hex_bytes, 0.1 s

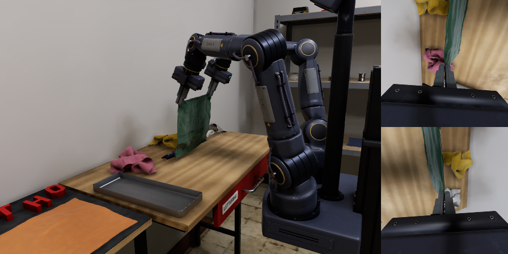R 85 158 1292, -36 91 22, -78 -42 47, 2. L -45 158 1076, -37 90 22, 78 43 -46, 2. Base. Camera 1219, -1 24 97, 100 3 0

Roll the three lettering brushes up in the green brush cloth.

7FE77A7B4809803801F908078807B47F7802800F8F800800800
